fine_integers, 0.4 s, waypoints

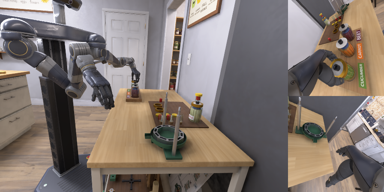R 475 -77 209, 0 0 -100, 100 0 0, 96, tips 15 -12 123, 21 106 124, 4 106 125, -13 107 122, -28 104 102. L 22 731 141, 0 0 -100, -95 31 0, 63, tips 16 -6 125, 24 -85 125, 6 -84 125, -10 -43 56, -22 -42 51. Base. Camera 927 -436 406, -53 80 -28, 82 56 5
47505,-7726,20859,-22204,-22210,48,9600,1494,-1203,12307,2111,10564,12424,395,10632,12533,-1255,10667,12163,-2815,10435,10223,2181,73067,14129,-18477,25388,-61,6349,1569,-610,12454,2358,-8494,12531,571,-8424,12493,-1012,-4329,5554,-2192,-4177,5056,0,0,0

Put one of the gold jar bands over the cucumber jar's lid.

47480,-7698,20882,-22206,-22209,52,9600,1492,-1200,12307,2112,10562,12425,393,10631,12533,-1256,10666,12164,-2816,10434,10224,2038,73042,14138,-18713,25243,-76,6720,1568,-357,12458,2375,-8758,12538,560,-8691,12527,-1038,-4268,5566,-2129,-4128,5102,-8,-4,-1
